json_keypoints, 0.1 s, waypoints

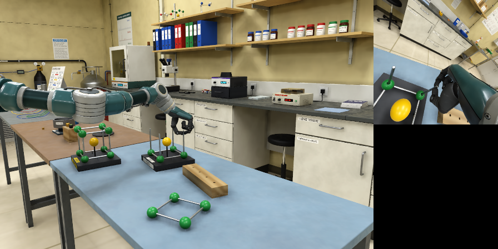R 762 -247 126, 7 -2 -100, 96 -28 7, 0, tips 19 37 106, 20 53 107, 7 45 63, -10 43 56, -22 42 51. Base. Camera 102 -1274 421, 54 82 -20, 83 -55 -2
{"arm": {"points": [753.3, -244.9, 245.6, 752.2, -244.0, 125.2, 771.4, -249.6, 126.6], "thumb": [18.7, 37.1, 105.7], "index": [19.6, 53.2, 107.5], "middle": [6.8, 44.9, 62.6], "ring": [-10.3, 43.1, 56.0], "little": [-21.9, 41.9, 51.1]}, "base": [0.0, 0.0, 0.000]}

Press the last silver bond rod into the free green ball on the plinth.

{"arm": {"points": [753.7, -244.6, 242.9, 752.3, -243.8, 122.5, 771.4, -249.4, 123.9], "thumb": [19.9, 43.6, 103.1], "index": [19.8, 46.9, 104.0], "middle": [6.8, 45.0, 62.5], "ring": [-10.7, 42.7, 55.5], "little": [-21.3, 41.1, 51.2]}, "base": [-0.1, -1.0, -0.001]}
